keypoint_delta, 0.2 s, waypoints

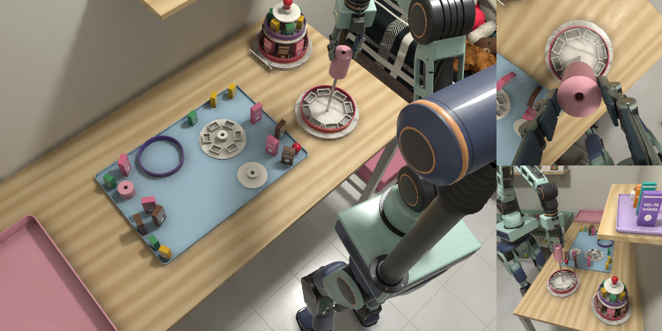R 295 1063 975, 0 100 -1, 99 0 10, 53. Base. Camera 1374, 2 87 49, 100 -2 0

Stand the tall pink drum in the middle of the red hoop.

R499504501505500500497500499
